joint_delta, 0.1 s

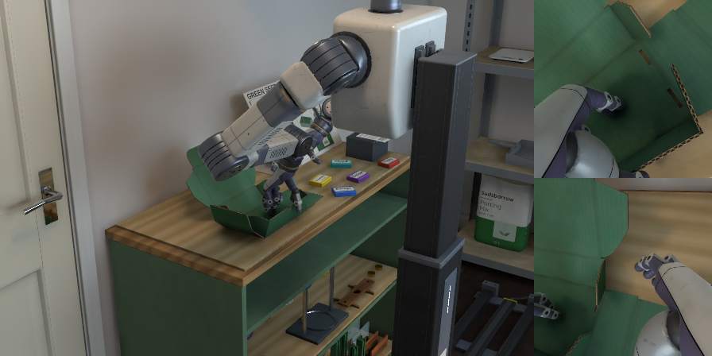R joints -4 44 -17 106 70 -55 31, 406 -191 105, -30 68 -67, 94 7 -35, 96, tips 15 -34 109, 21 129 108, 4 129 109, -12 126 108, -29 120 90. L joints 46 14 -97 102 27 -85 96, 339 -40 45, -33 0 -94, -94 -2 33, 78, tips 18 -12 125, 23 -106 124, 6 -105 125, -10 -40 66, -21 -39 60. Torso joints 888. Base. Camera -677 1542 903, 53 -76 -38, -82 -57 0

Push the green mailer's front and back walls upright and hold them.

R504498498496499499499500t500501500i500497502m500498502r500500500l499502497 L497502504481524521481495t502488499i500499500m502489499r500500499l500500500 B500500500
